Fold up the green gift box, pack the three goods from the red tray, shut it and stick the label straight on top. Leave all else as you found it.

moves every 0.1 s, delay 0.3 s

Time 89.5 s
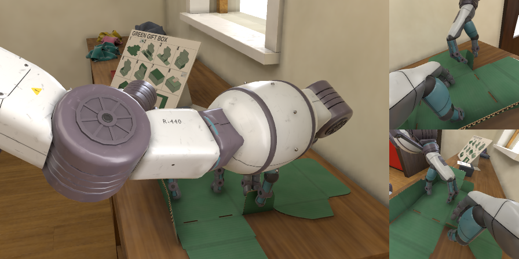C523 R530624449478596483472510596027t521535653i530582655m506582654e465558368 L496634469508597478403503474078t523489653i530390655m506391653e359610506

Rt500503500i500495500m500495500
Rt500503500i500494500m500495500
Rt500504500i500494500m500495500
Rt500504500i500494500m500495500
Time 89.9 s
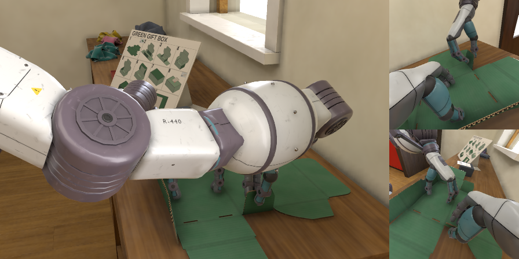C523 R530624449478596483472510596016t521539653i530576655m506576654e465558368 L496634469508597478403503474078t523489653i530390655m506391653e359610506

Rt500504500i500494500m500495500
Rt500504500m500495500
Rt500502500i500497499m500499500
Rt501513496i499491496m500497498
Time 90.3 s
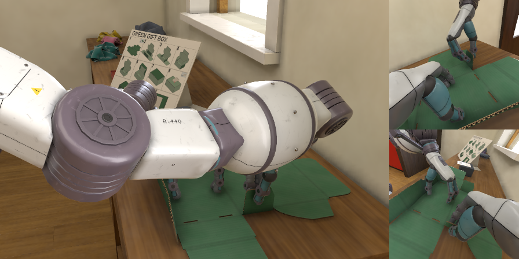C523 R530624449478596483472510596004t521544653i530568655m506569655e465558368 L496634469508597478403503474078t523489653i530390655m506391653e359610506

Rt503524491i499485493m501493496
Rt504529488i499481492m501491495
hold
Rt503528488i497481491m500490495
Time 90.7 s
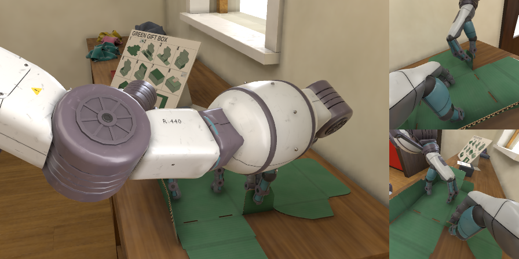C523 R530624449478596483472510596000t521546653i530565654m506567654e465558368 L496634469508597478403503474078t523489653i530390655m506391653e359610506

hold
Ri498481491
R501501499500500498500e501499493
R498500499501500493500e496504477
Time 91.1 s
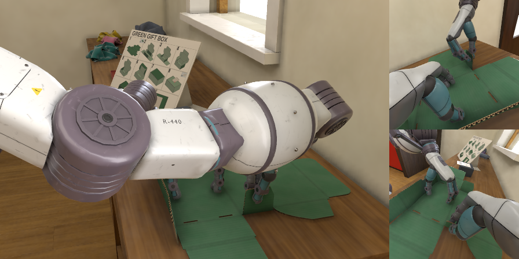C523 R530624449478596484472510596000t522547653i531565655m506566654e465559368 L496634469509597478403503474078t523489653i530390655m506391653e359610506

R494499498503500489500
R492498497503500488500
R492498497503500488500
R492499497503500488500
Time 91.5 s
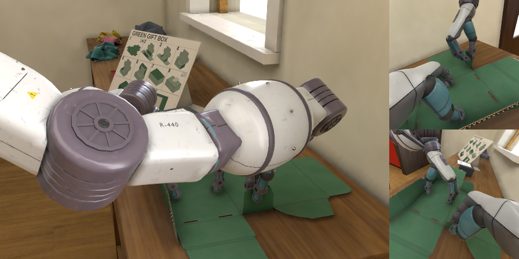C523 R529624449484598485473511596000t521547653i528565654m505566654e465559364 L496634469509597478403503474078t523490653i530390655m506392653e359610506

R492499497503500488500
R491500497504500488500
R490501497504500487500
R489501497504500486500
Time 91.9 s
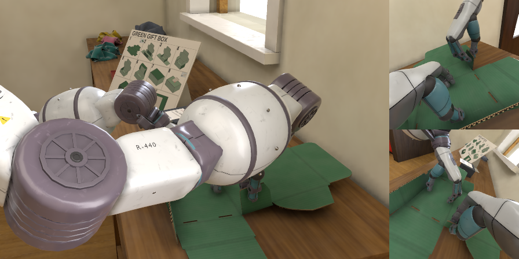C523 R526623448502599489475511596000t521547653i528565654m505566654e460563351 L496634469509597478403503474079t522490653i530390655m506392653e359611506

R489502497503499486500
R489503497503499487500
R489504497504500487500
R489505497504500486500e483505475
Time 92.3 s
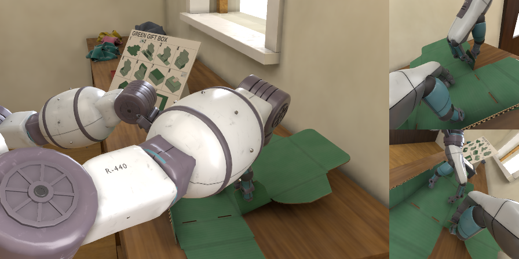C523 R523622448521598495477510597000t521547653i528565654m506566654e454566340 L496634469508597478403503475079t522491653i530390655m507392653e359611506

R489506497503500488500
R488507497502500492500
R487508497
R487509497
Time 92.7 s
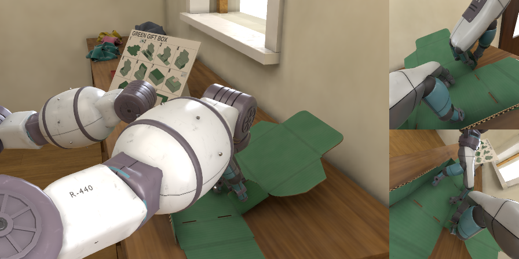C523 R520623447538593499479510597000t521547652i528565654m506566654e448569330 L496634469508597478403503475079t522491653i530390655m507392653e359610506

R487511497499500502500t503528488m501493497
R487513497498500504500
R488515497498500505500
R491515498
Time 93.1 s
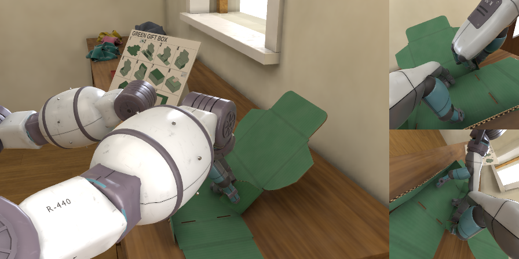C523 R515624446545589501480509597000t520547652i528565654m506565653e444570325 L496634469508597478403502475079t522491653i530390655m507393653e359610506

R493515498499500504500
R494515498
R495515499499500503500
R497513499
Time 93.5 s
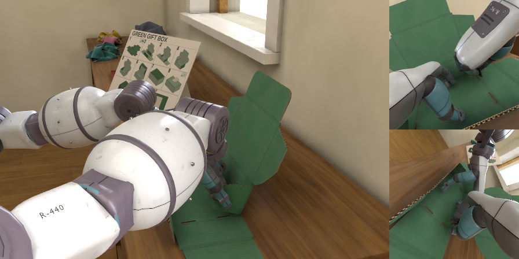C523 R511627446542591500479509597000t519547652i528565654m506565653e442571324 L495634469508597478403502475079t522491653i530390655m507392653e359610506

R499510499
R500509499
hold
hold
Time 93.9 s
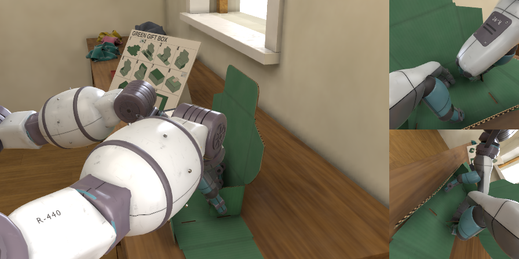C523 R509630445540592500479509597000t519547652i528565654m506565653e441572324 L495634469508597478403503475079t522491653i530390655m507392653e359610506

L496492500t500494500i500512500m499507501
Rt506528488i501480491m500494498 L493471500t500485499i500518499m499510500e507497506
L495453503t501474497i500522498m500513499e513493510
L493451508500500501500t502470495i500520497m500512498
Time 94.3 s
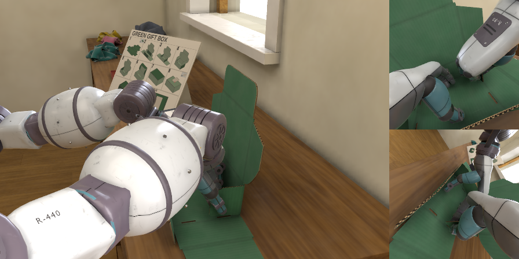C523 R509630445540592500479509597000t519547652i528565654m506565653e441572324 L495634469508597478403502475079t522491653i530391655m507391654e359610506

Ri504479491 L485463518504500497500t500507501i500494501m500500501
L480480524506499494500t499514502i500489502m500499501
L486494517504499496500t499518502i500487501m500495501
R501505499499500501500 L496499506i500495500
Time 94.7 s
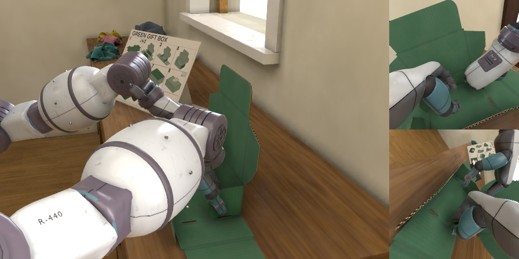C523 R509630446539592500479509597000t519547652i525565654m506565653e441572323 L492615471508597478403502474030t523462650i530417652m506407653e362609510

R501505499 Li500498500
hold
R501501500500500500500 L500500500500500500500
hold
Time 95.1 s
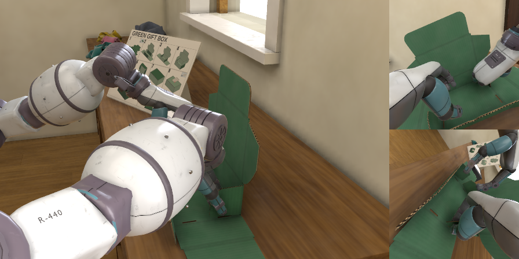C523 R509630446539592499479510597000t519547652i525564654m506565653e441572324 L487612477513598483404509473059t522482653i530402654m506402654e356609515

hold
Ri503478490m501495498
hold
R499506499i502479490 L499502501
